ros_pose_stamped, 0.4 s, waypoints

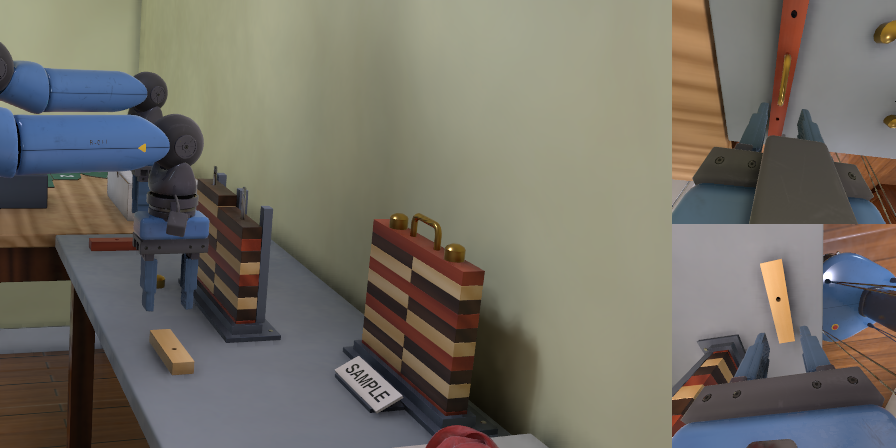R 402 -163 75, 0 0 -100, -100 -3 0, 44. L 470 368 77, 0 -1 -100, -2 -100 1, 44. Base. Camera 85 -1489 520, 38 90 -23, 93 -37 9
right_pose: {position: {x: 0.4018, y: -0.1630, z: 0.0750}, orientation: {x: -0.718, y: 0.696, z: 0.001, w: 0.002}}
right_gripper: {position: 0.0443}
left_pose: {position: {x: 0.4704, y: 0.3680, z: 0.0773}, orientation: {x: 1.000, y: -0.010, z: 0.000, w: 0.004}}
left_gripper: {position: 0.0441}
base: {forward: 0.0000, left: 0.0000, turn_left: 0.000}

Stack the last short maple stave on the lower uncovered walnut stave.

right_pose: {position: {x: 0.4018, y: -0.1631, z: 0.0752}, orientation: {x: -0.718, y: 0.696, z: 0.001, w: 0.002}}
left_pose: {position: {x: 0.4692, y: 0.3729, z: 0.0735}, orientation: {x: 1.000, y: 0.004, z: 0.000, w: 0.001}}
base: {forward: -0.0001, left: 0.0001, turn_left: 0.000}
